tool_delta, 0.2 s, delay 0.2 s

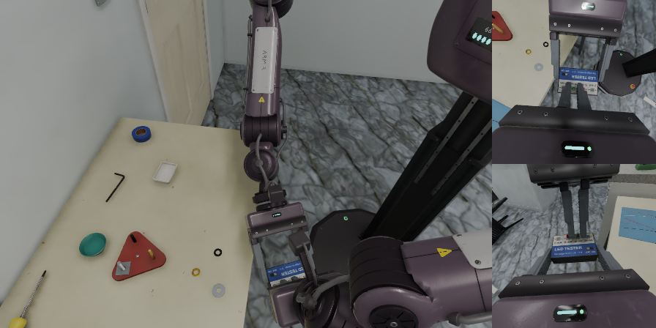R 88 577 226, 23 50 -83, -96 1 -27, 84. L 88 554 189, -12 87 48, 97 -1 26, 11. Camera 698, 1 76 65, 100 -1 0

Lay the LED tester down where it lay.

R499500500500500500490 L509499483500500500500
